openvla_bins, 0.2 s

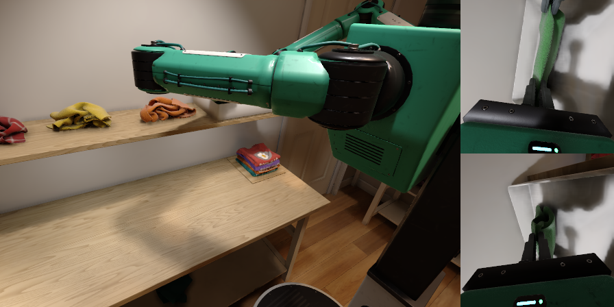R 95 -332 1106, -53 22 82, 29 96 -7, 6. L -26 -299 1041, -16 12 98, 28 96 -7, 8. Base. Camera 757, 7 -86 -51

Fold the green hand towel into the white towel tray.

132 136 125 120 130 123 11 132 136 125 119 130 123 11 128 128 128
